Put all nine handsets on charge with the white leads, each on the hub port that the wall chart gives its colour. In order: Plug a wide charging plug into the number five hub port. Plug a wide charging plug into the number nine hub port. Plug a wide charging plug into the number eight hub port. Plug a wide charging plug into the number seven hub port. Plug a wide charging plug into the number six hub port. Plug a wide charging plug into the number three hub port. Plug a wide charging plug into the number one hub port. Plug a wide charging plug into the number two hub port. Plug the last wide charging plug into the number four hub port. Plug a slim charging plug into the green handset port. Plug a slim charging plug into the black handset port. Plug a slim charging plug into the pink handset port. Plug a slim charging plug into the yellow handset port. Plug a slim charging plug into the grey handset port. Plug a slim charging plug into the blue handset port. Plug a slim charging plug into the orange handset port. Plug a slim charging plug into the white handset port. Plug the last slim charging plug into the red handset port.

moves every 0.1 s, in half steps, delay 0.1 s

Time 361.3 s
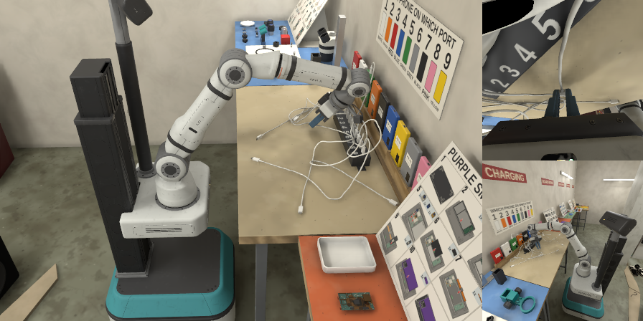C536 R559687561454582534440500420011e495627541

R502450501498498495500
R505420498494494484500
R509400495491490472500
R513396490487484459500
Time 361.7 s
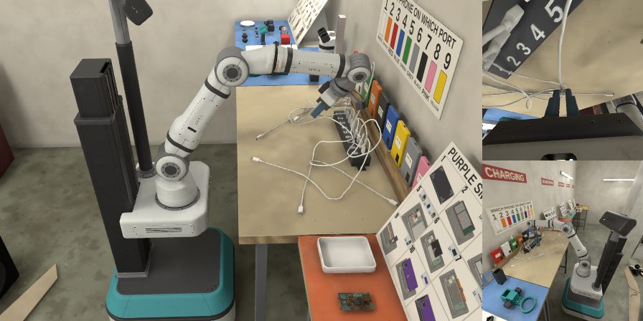C536 R561671561462588529444503417011e490624542

R518406488484480451500
R526416485483478449500
R533424480482478448500
R540434474482478448500
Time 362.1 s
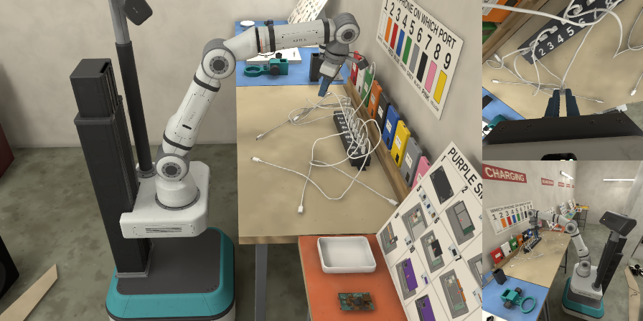C536 R565655558489598517458511410011e482620544

R547442473482478446500
R555454470482478446500
R560466468482478446500
R566476466482478446500
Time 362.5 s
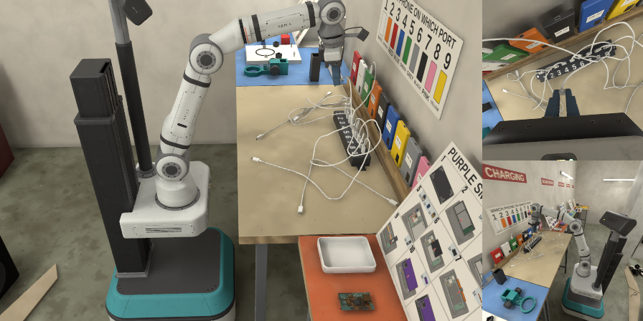C536 R576643552526596505477511403011e473616544

R569482467482478446500
R581490470482478446500
R593498473483480449500
R598508480488486462500
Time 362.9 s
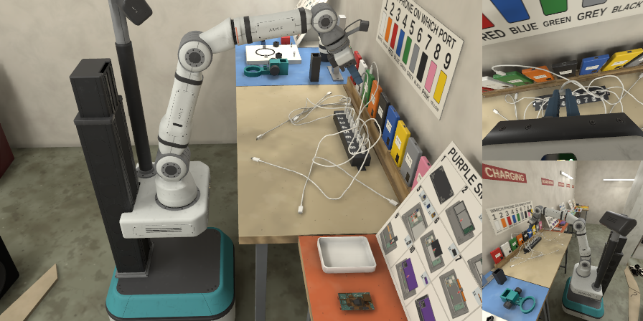C536 R592640546560580501497504400011e466614543

R593520487495492478500
R570530494
R543530497
R518516499499500497500
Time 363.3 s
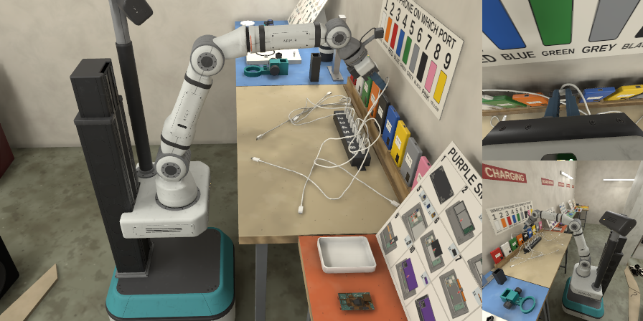C536 R609644544571571502502500400011e474617542

hold
hold
R500500500
hold
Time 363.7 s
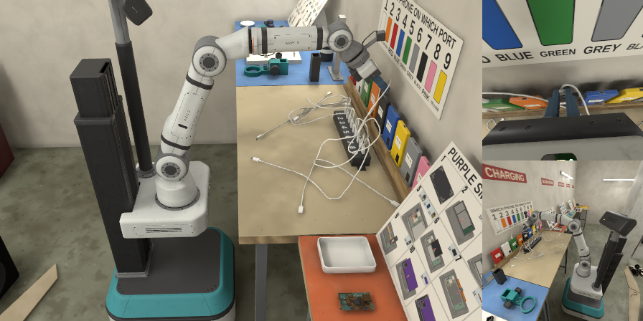C536 R610645543571570501502500400011e476617542

hold
R500502500
R500508500
R502510501
R500510500
